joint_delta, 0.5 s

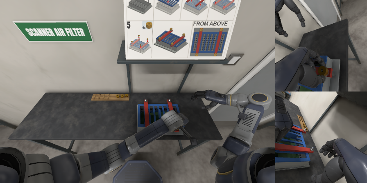R joints 62 38 -21 77 76 -106 -73, 453 -378 181, 21 31 -93, 53 76 38, 65, tips 15 7 124, 21 86 126, 4 87 125, -12 87 122, -28 89 109. L joints -50 31 -15 82 1 -75 10, 335 -242 101, 0 0 -100, -57 82 0, 8, tips 7 -31 125, 24 -64 125, 7 -44 69, -10 -41 63, -22 -41 57. Torso joints 686. Base. Head 0 49. Camera 111 -3 685, 66 0 -75, 0 -100 0

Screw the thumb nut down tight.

R500500500500500500500499t500500500i500500500m500500500r500500500l500500500 L500500500500500500499498t490499500i509501500m500500499r500500499l500500500 B500500500
